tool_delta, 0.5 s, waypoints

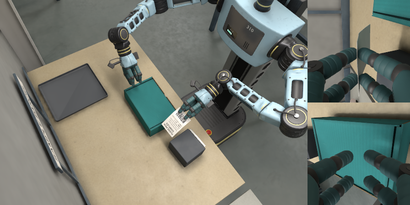R -41 987 659, 32 79 -53, -41 62 67, 11, tips 18 -14 131, 19 14 132, -19 14 131, -19 -14 131. L 174 958 479, -73 42 -53, 34 91 25, 0, tips 19 6 131, 19 -8 131, -19 -7 130, -19 7 130. Base. Camera 1133, 4 87 48, 100 -5 0

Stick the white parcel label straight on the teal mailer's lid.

R500501499t500500500i500500500m500499500r500500500 L670502522500507503501t500498500i500502499m500502500r500500499 B500500500
